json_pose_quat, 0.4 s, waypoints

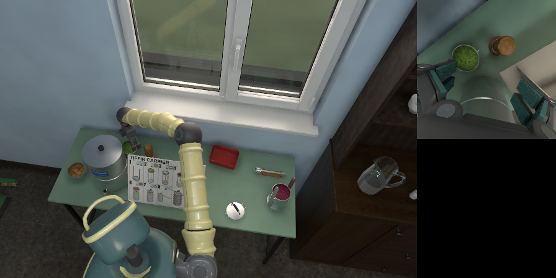R 791 205 199, -1 -1 -100, -82 -58 2, 112. Base. Camera -230 -217 1735, 57 -1 -82, 4 -100 4
{"arm": {"position": [0.791, 0.205, 0.199], "rotation": [0.006, 0.888, -0.460, -0.005], "gripper": 0.112}, "base": [0.000, 0.000, 0.000]}

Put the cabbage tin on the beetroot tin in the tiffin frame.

{"arm": {"position": [0.852, 0.256, 0.064], "rotation": [0.000, 0.884, -0.468, 0.000]}}
